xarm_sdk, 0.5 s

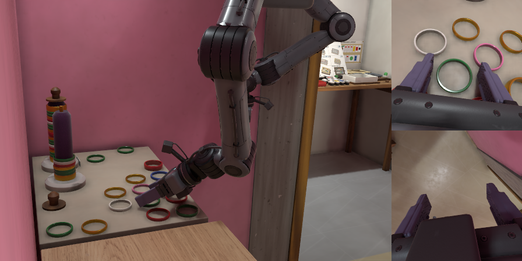R 80 -215 39, 0 0 -100, 0 -100 0, 94. L 299 286 23, 81 -14 -57, -17 -99 0, 72. Base. Camera 28 1309 519, 14 -95 -29, -99 -15 3
right.set_servo_cartesian([79.7, -215.3, 38.9, 180.0, 0.0, 0.0])
right.set_gripper_position(850)
left.set_servo_cartesian([298.8, 285.7, 23.4, 180.0, -55.1, -9.8])
left.set_gripper_position(652)
base.move(0.0, 0.0, 0.0)

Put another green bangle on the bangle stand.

right.set_servo_cartesian([79.8, -214.9, 38.8, 180.0, 0.0, 0.0])
left.set_servo_cartesian([297.9, 286.1, 20.3, 180.0, -54.9, -9.8])
left.set_gripper_position(489)
base.move(-0.1, 0.1, 0.0)
